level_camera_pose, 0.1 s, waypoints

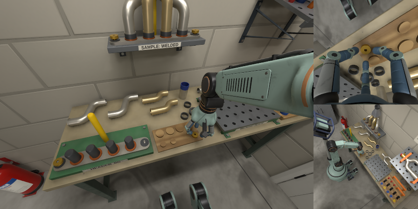R 181 449 286, -1 100 0, -70 -1 72, 39, tips 0 -28 147, 24 14 147, -24 14 146. Base. Head -14 45. Camera 1259, 0 70 71, 100 0 0
R545612321499600500430499572039t500500500i500500500m500500500 B500500500 E500500

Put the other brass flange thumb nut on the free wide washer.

R545613321500600501430499571039m500501500
